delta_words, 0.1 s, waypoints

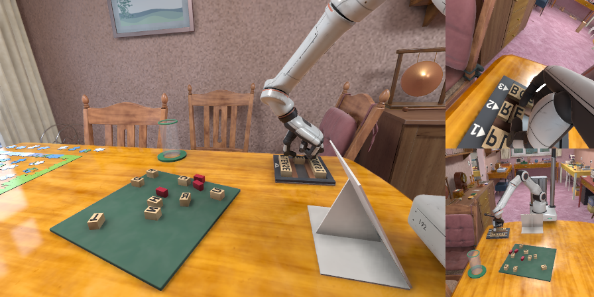R 289 344 783, -6 97 21, 98 10 -18, 16, tips 25 40 155, 24 91 156, 9 64 89, -14 60 80, -31 59 72. Base. Camera 376, -1 35 94, 100 4 0

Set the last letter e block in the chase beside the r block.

R down 1 tipaway 0 close 15t501517493i503485493m500499500r500500500l501500500 B501500500
